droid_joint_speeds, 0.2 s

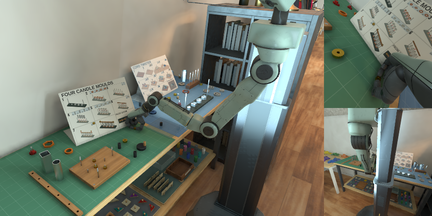R joints 80 23 89 1 -74 -2, 209 -637 -2, 0 -1 -100, 20 -98 1, 5, tips 22 38 129, 24 72 130, 8 52 89, -13 48 80. Torso joints 631. Base. Camera 1165 164 821, -74 -47 -47, -55 83 3

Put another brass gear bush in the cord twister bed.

[0.00, 0.00, 0.00, 0.00, 0.00, 0.00, 1.00, 0.005, 0.024, -0.009, 0.007, -0.019, -0.009, 0.000, -0.002, -0.018, 0.000, 0.000, -0.021, 0.000, 0.000, 0.000, 0.00]
